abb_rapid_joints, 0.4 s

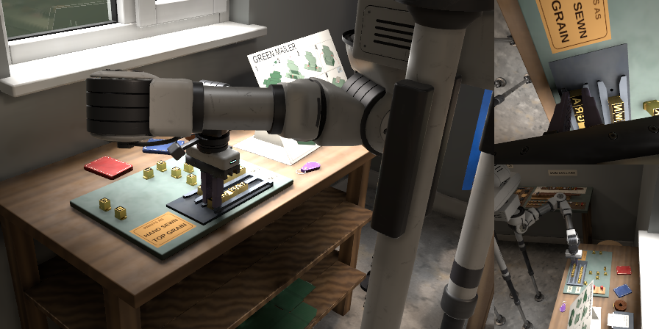R joints -59 95 106 128 96 74 -162, 610 -19 47, 0 0 -100, 100 4 0, 17. Torso joints 609. Base. Camera -117 678 618, 60 -67 -44, -73 -68 3
MoveAbsJ [-59.1,95.3,106.2,128.2,96.1,74.1,-161.6], vmax, fine, tool0;
g_MoveTo 17.0;
Set_torso [608.8];
Set_base [0.0,0.0,0.0];

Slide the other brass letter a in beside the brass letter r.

MoveAbsJ [-58.4,95.1,106.3,128.1,96.3,74.0,-162.2], vmax, fine, tool0;
g_MoveTo 28.0;
Set_base [-0.1,0.1,0.0];
